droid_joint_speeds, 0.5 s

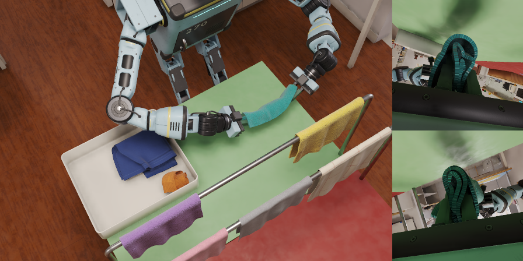R joints 81 44 -80 102 -69 35 -46, 476 -43 892, 7 86 -50, -98 15 12, 11. L joints 53 45 -40 102 -79 59 -51, 476 131 888, 8 -86 -51, 98 16 -12, 15. Torso joints 443. Base. Camera 1150 -612 2372, -44 22 -87, 51 86 -4

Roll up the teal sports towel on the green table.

[-0.16, -0.13, 0.00, -0.27, 0.02, 0.00, -0.30, 0.92, -0.06, -0.12, -0.07, -0.27, -0.04, -0.02, -0.30, 0.91, 0.001, 0.000, 0.000, 0.000]
